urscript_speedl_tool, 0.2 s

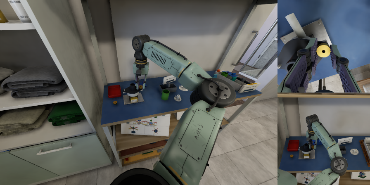R 14 348 505, 0 100 0, 98 0 -19, 23. Camera 451, 0 63 78, 100 0 0

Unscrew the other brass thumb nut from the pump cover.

speedl(in_tool([0.001, -0.001, -0.001, 0.01, 0.01, -2.11]), a=5)
rq_move(226)
